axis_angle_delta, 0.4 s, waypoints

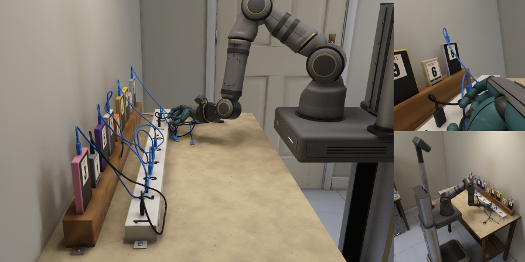R 529 -99 874, 86 12 -49, 22 -96 16, 15, tips 14 21 90, 14 60 92, 5 37 63. Base. Camera 473 1068 1243, -3 -94 -33, -100 3 1

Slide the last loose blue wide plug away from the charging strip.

position: -1.5 0.3 0.6; rotation: -0.60 0.03 0.80 34.3; gripper: 1.3; thumb: 0.0 0.0 0.0; index: 0.0 -0.3 0.0; middle: 0.0 0.0 0.1
base: 0.0 0.0 0.0
